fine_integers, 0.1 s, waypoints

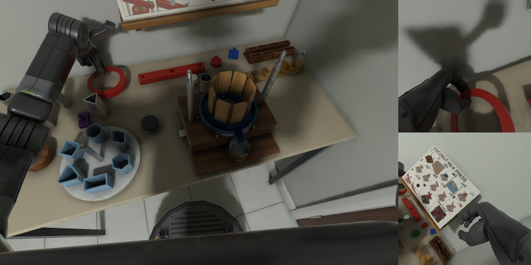R 590 -335 501, 21 15 -97, 79 56 26, 12, tips 14 33 124, 24 60 126, 6 61 125, -10 40 66, -21 39 60. L 663 313 41, -12 -6 -99, -89 -44 14, 12, tips 15 -33 124, 24 -60 125, 6 -60 125, -10 -41 58, -21 -41 53. Base. Head -4 57. Camera 101 -6 560, 47 -4 -88, -8 -100 1
59005,-33484,50146,13807,26714,3527,1226,1449,3340,12436,2402,6032,12568,611,6100,12490,-971,4046,6609,-2110,3884,5980,66273,31307,4084,25727,-15892,-1126,1190,1547,-3336,12407,2354,-6030,12513,648,-6021,12530,-962,-4066,5754,-2150,-4112,5259,0,0,0,-756,10006

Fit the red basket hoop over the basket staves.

58994,-33425,50237,13754,26703,3516,1222,1460,3321,12439,2305,6015,12568,609,6106,12488,-973,4051,6608,-2086,3877,5984,65385,30411,8620,25637,-16037,-1093,0,1613,-4368,12125,2274,-5530,12355,613,-5496,12340,-1046,-4146,5627,-2142,-4179,5120,23,-71,-4,-756,10006
